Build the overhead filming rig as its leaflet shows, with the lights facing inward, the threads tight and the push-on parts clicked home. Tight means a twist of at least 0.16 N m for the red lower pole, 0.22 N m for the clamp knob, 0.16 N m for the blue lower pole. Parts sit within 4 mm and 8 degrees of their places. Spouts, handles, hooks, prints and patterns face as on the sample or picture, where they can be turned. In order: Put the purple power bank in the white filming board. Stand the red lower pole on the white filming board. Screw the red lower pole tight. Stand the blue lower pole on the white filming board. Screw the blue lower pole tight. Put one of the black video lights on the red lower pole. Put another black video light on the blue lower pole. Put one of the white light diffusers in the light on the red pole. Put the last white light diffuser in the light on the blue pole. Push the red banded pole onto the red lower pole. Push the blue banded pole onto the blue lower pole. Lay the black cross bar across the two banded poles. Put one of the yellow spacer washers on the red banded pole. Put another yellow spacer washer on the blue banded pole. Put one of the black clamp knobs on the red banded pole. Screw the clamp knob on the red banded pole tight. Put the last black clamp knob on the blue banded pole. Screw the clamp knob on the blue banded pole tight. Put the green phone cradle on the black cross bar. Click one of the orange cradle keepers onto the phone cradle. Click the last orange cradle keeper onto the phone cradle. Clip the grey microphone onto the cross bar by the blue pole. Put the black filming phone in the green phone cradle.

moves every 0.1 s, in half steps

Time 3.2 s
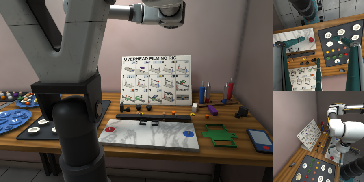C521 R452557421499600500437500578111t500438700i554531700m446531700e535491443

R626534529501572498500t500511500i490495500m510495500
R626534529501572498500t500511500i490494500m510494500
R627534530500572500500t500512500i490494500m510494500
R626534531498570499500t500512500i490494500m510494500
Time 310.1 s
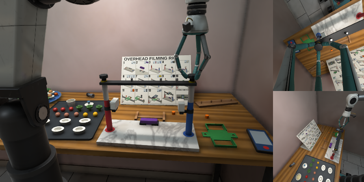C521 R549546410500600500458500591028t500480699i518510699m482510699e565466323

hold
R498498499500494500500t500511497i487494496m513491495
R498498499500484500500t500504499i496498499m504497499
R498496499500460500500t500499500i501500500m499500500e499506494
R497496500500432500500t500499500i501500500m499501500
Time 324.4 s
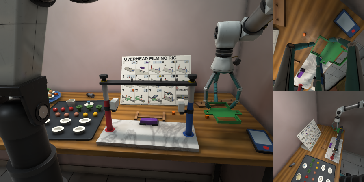C521 R584580427501600501487501401069t500478699i545524699m457524699e569474344

R493360500e499486472
R488362503e500490480
R481362506499502502500e500492490
R466368515e502494504
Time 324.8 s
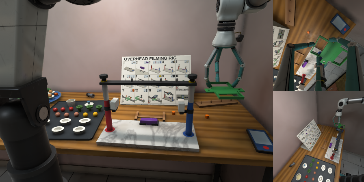C521 R583557427501600501487501401069t500478699i545524699m457524699e569471339

R451378523e502498517
R427400535
R407422545498502499500
R389452552
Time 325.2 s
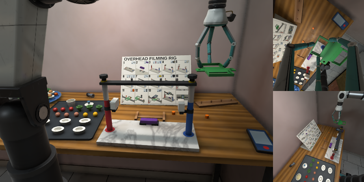C521 R574541432500600501486501401069t500478699i545524699m457524699e569471343

R379476552
R373492543
R369500530e501506553
R364502509500502500500e501504543
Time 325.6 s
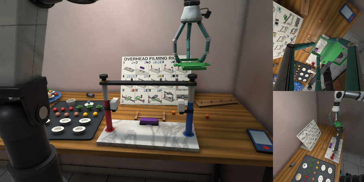C521 R552537441501600500485500401069t500478699i545524699m457524699e570473355

R363502493e499502534
R365504474e499502524
R369506462
R373508453
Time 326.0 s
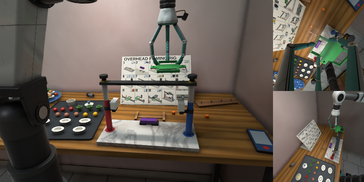C521 R529538439502600500484501401069t500478699i545524699m457524699e569473361

R380508451
R403510460
R430508470499502502500
R460506483
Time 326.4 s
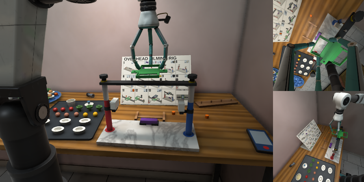C521 R512540432502600500484500401069t500478699i545524699m457524699e569475366

hold
hold
Ri488497499m512497499
hold
hold
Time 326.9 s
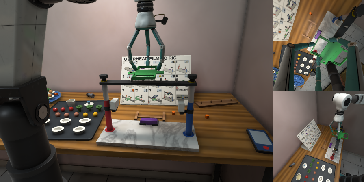C521 R510540431501600500483500401069t500478699i545524699m457524699e568475367

R498506499499500502500
R500514497
R500524497499502502500
R498526496
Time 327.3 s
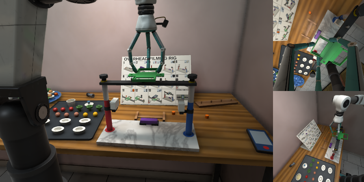C521 R510543431500600499483499401069t500478699i545524699m457524699e569475366

R497524498
R497520498
hold
hold
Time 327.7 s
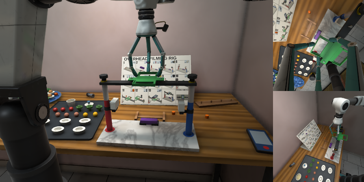C521 R510547431500600499483499402069t500478699i545524699m457524699e569476366

hold
hold
R497502498
R497508498i488497499
R497512498
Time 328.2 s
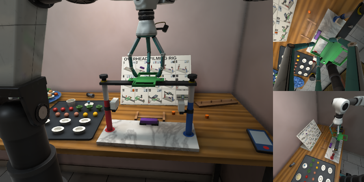C521 R510548431500600499483499402069t500478699i545524699m457524699e569476366

R497510498
R498506499
hold
hold
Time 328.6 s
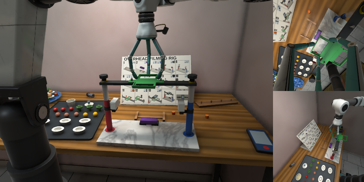C521 R510549431500600499483499402069t500478699i545524699m457524699e569477366

hold
Rt500501500i494499500m506498500
R497496498t500499500i500499500m500500501
R497486498i501500500m499501500
R497474498t500498500i501501500m499501500
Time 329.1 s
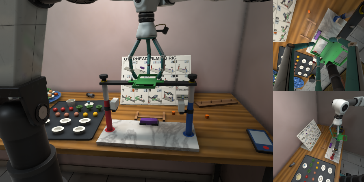C521 R510549431500600499483499402071t500477699i546524699m455525700e569477366

R497466498t500498500i502502500m499501500
R497464498t500497500i502502500m498501500
R496464499t500487500i506504500m494504499
R496466499t500476501i510507500m489507500
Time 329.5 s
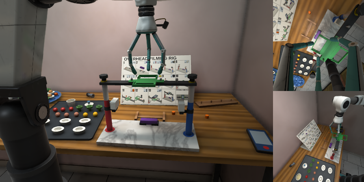C521 R510543431500600499483499402081t500471699i549527699m452527700e569476366

R496476499t500471501i513509500m486509500
Rt500480500m491506500
Ri503502500m497502500
Ri499499500m502499500
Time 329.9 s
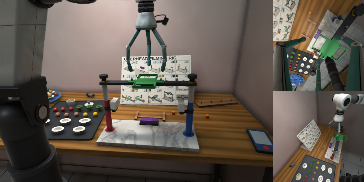C521 R510541431500600499483499402120t500441699i562535700m439535700e569475366

Ri497498500m503498500
Ri496498500m504498500
R498498499t500502500i499500500m501500500
R510496500t500508500i495498500m504497500
R527494500t500512500i491495500m509495500
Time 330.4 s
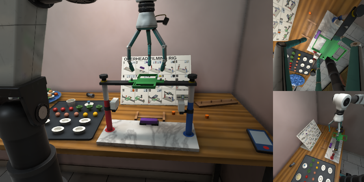C521 R511540432500600499483499402108t500447699i556532699m445532700e569475366

R561498505t500512500i490494500m510494500
R592504514t500512500i490494500m510494500
R614518527t500512500i490494500m510494500
R619530541t500512500i490494500m510494500
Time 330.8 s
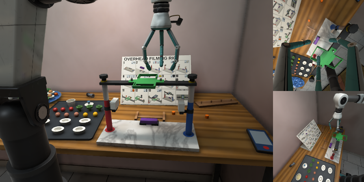C521 R524541434499600499483499402080t500461699i544525699m457525700e569474359

R605548560t500510500i490494500m510494500
R583564576t500505500i490494500m510494500
R554582585t500503500i490494500m511494500e495520551
R534596585t500501500i499499500m501499500e491522563
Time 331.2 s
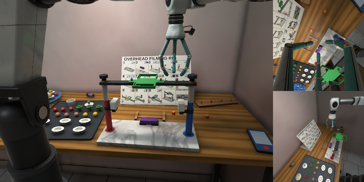C521 R541554447499600498483498402051t500471699i530517700m472516700e569477362

R518608576504500498500t500506499i495497499m505497499
R511618566t500500501i496498500m504498500
R506626549t500499500
R504632535t500497500i497499500
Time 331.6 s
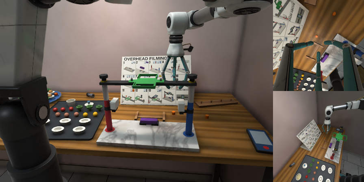C521 R543575458499600499483499402045t500472699i526515699m475514700e567482374

R502634521
R500630513i499499500
R500608507
R499580502
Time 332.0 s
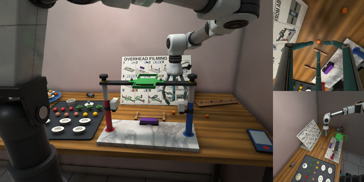C521 R544596461500600499483499402044t500471699i525514699m475514700e564490380

R497546500
hold
R496504499
hold
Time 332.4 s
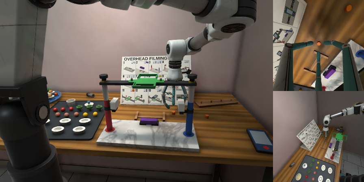C521 R544601461500600500483500402044t500471699i525514699m475514700e563493381

hold
hold
R498508496t500504500i496498500m504497500
R498520496m505497500
R498532496t500504500i496498500m505497500
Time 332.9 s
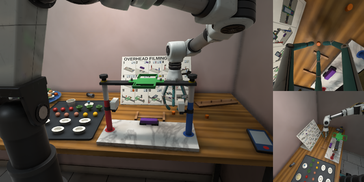C521 R544603461500600500483500402036t500475699i521512699m480512700e563493381

R500538497t500504500i496498500m505497500
R498534499501500498500t500504500i496498500m505497500
R497526498t500504500i496498500m505497500
R497514498t500504500i496498500m505497500
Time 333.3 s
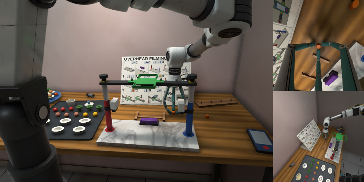C521 R544608461500600500483500402025t500480699i517510699m485509700e561496382

Rt500504500i496498500m505497500
Rt500504500i496498500m505497500
Rt500504500i496498500m505497500
Rt500504500i496497500m505497500
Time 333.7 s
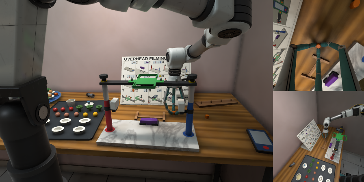C521 R544609461500600500483500402015t500485700i513508700m490505700e561496383

Rt500502499i497498499m504498498
Rt500506497i491495496m509495495
Rt500510496i486492494m514492493
hold
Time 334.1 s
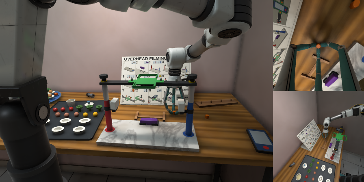C521 R544609461500600500483500402012t500485698i512507699m492504699e561496383

hold
R497482498e502488504
R497462498500502500500m512493495e506482495
R496430499500512500500e511470488
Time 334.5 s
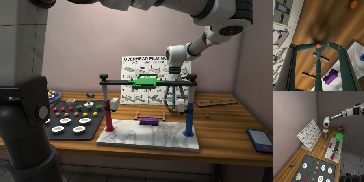C521 R544606461500600500482500402012t500486698i512507699m492504699e562495382

R492404497500522500500
R482380497500532500500
R470366493500538500500
R456364489500542500500
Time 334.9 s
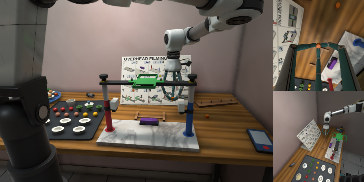C521 R542589461500600501467501406012t500486698i512507699m492504699e564488379

R445366487498544499500
R435370484497546500500i487491494
R425374484497544500500
R415380480499544502500
